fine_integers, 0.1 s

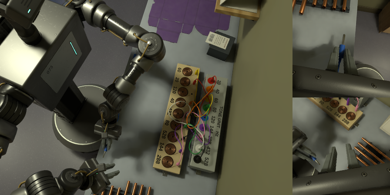R 491 -282 217, 41 47 -78, 86 -48 16, 23. L 393 -203 68, 12 -62 -78, -99 -11 -6, 12. Base. Camera 628 -289 1138, -15 33 -93, 91 41 0
49139,-28226,21703,-23691,-14797,-9442,2250,39282,-20290,6755,19426,-17752,7461,1250,0,0,0

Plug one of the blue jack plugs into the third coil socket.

49134,-28184,21712,-23700,-14802,-9436,2250,42170,-15410,10027,18896,-20539,6962,46,1,0,3
